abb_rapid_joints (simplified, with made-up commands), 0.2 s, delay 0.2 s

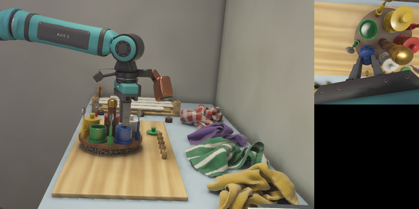R joints 15 8 89 0 83 -34, 718 -170 119, 0 0 -100, -34 94 0, 28. Camera 797 -1296 428, 2 98 -22, 100 0 7
MoveAbsJ [14.5,7.8,88.7,0.0,83.4,-34.5], v10, fine, tool0;
g_MoveTo 27.6;

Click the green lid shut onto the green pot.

MoveAbsJ [10.9,8.8,80.6,0.0,90.4,-30.8], v300, fine, tool0;
